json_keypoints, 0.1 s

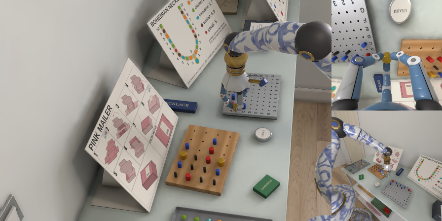R 422 -273 915, 0 0 -100, 80 60 0, 17, tips 0 -17 146, 15 8 146, -13 8 147. Camera 642 924 2017, 1 -74 -67, -99 7 -10
{"arm": {"points": [422.1, -272.1, 1035.3, 407.2, -283.7, 915.4, 436.5, -261.6, 915.3], "thumb": [0.0, -17.0, 146.1], "index": [14.9, 8.5, 145.9], "middle": [-13.0, 7.5, 146.6]}}

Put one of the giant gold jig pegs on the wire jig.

{"arm": {"points": [398.3, -322.0, 1035.1, 389.4, -329.2, 915.2, 408.1, -317.4, 915.1], "thumb": [0.0, -10.0, 143.0], "index": [7.0, 4.4, 142.1], "middle": [-3.9, 1.5, 141.5]}}
